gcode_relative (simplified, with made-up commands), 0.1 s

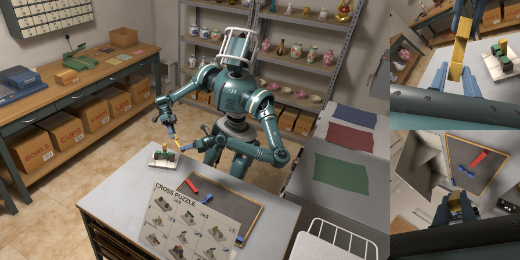R 503 17 281, 19 74 -64, -70 -36 -62, 21. L 495 91 246, 66 -64 -38, -70 -36 -62, 29. Base. Camera 1191 954 1177, -54 -60 -59, -76 65 3

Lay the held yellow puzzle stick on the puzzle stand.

T1 G91 G1 X0.0 Y0.0 Z0.0 A0.0 B0.0 C0.0 S1.1
T2 G91 G1 X0.0 Y0.0 Z0.0 A0.0 B0.0 C0.0 S37.8
